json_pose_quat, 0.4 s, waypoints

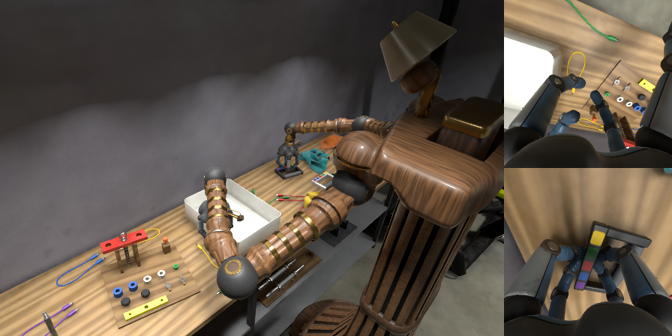R 815 -375 15, 0 -1 -100, -72 70 0, 20, tips 0 -20 175, 18 12 174, 4 19 174, -14 -12 171. L 492 457 198, 0 0 -100, -89 45 0, 162, tips 0 147 155, 20 0 178, 0 -34 132, -20 0 179. Base. Camera -285 1081 1170, 58 -61 -54, -70 -72 5
{"right": {"position": [0.815, -0.375, 0.015], "rotation": [0.001, 0.389, -0.921, 0.003], "gripper": 0.020, "thumb": [0.000, -0.020, 0.175], "index": [0.018, 0.012, 0.174], "middle": [0.004, 0.019, 0.174], "ring": [-0.014, -0.012, 0.171]}, "left": {"position": [0.492, 0.457, 0.198], "rotation": [0.001, 0.525, -0.851, -0.001], "gripper": 0.162, "thumb": [0.000, 0.147, 0.155], "index": [0.020, 0.000, 0.178], "middle": [0.000, -0.034, 0.132], "ring": [-0.020, 0.000, 0.179]}, "base": [0.000, 0.000, 0.000]}

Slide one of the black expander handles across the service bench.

{"right": {"position": [0.813, -0.374, 0.048], "rotation": [0.002, 0.379, -0.925, 0.003], "gripper": 0.005, "thumb": [0.000, 0.002, 0.160], "index": [-0.012, -0.016, 0.150], "middle": [-0.003, -0.012, 0.151], "ring": [0.007, 0.017, 0.155]}, "left": {"position": [0.493, 0.458, 0.198], "thumb": [0.000, 0.148, 0.154], "index": [0.020, 0.000, 0.179]}}
